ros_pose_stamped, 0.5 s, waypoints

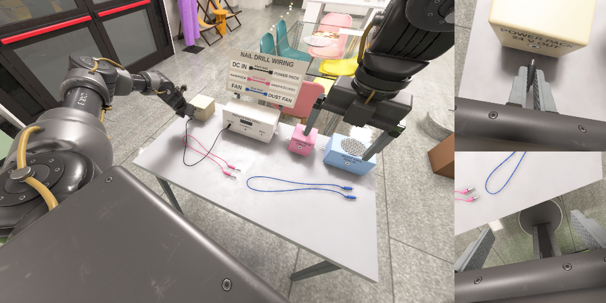R 457 7 1202, 0 0 -100, 0 -100 0, 110. L 611 630 879, 49 7 -87, 15 -99 0, 11. Camera 114 45 1475, 52 37 -77, 58 -81 0
right_pose: {position: {x: 0.4574, y: 0.0067, z: 1.2021}, orientation: {x: 1.000, y: 0.000, z: 0.000, w: 0.000}}
right_gripper: {position: 0.1100}
left_pose: {position: {x: 0.6111, y: 0.6302, z: 0.8790}, orientation: {x: -0.964, y: -0.071, z: -0.256, w: 0.018}}
left_gripper: {position: 0.0106}

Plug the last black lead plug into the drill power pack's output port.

right_pose: {position: {x: 0.4566, y: 0.0067, z: 1.2023}, orientation: {x: 1.000, y: 0.000, z: 0.000, w: 0.000}}
left_pose: {position: {x: 0.6193, y: 0.6320, z: 0.8765}, orientation: {x: -0.963, y: -0.073, z: -0.258, w: 0.019}}
left_gripper: {position: 0.0000}
